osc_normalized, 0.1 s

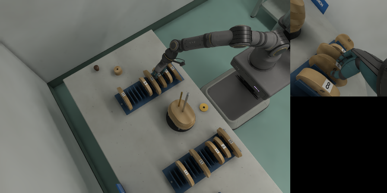R 566 -264 96, 9 0 -100, 100 -1 9, 25, tips 13 21 105, 18 58 105, 4 58 105. Base. Camera 896 233 1302, -15 -33 -93, -84 54 -6

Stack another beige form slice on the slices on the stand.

[0.001, 0.003, -0.004, 0.000, 0.000, 0.000, 0.43, 0.000, 0.018, 0.000, 0.000, -0.013, 0.000, 0.000, -0.016, 0.000, 0.000, 0.000, 0.000]
